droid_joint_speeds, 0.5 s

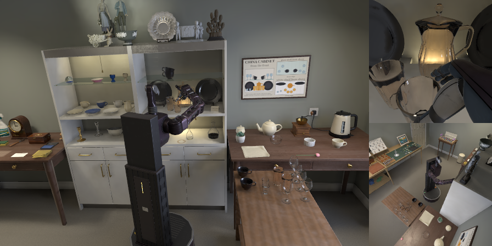R joints 99 12 -72 66 78 -60 68, 628 113 1190, -2 64 -77, 100 4 1, 81, tips 13 -12 103, 17 89 104, 3 89 105, -11 88 103, -23 87 86. Torso joints 658. Base. Camera -1327 -989 1790, 82 45 -35, 46 -89 -6

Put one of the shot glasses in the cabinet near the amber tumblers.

[0.05, 0.58, 0.11, 0.71, 0.14, -0.21, 0.16, 0.00, 0.000, 0.006, 0.003, 0.000, -0.004, 0.002, 0.000, 0.000, 0.000, 0.000, 0.000, 0.000, 0.000, 0.000, 0.000, 0.002, 0.000, 0.000, 0.000]
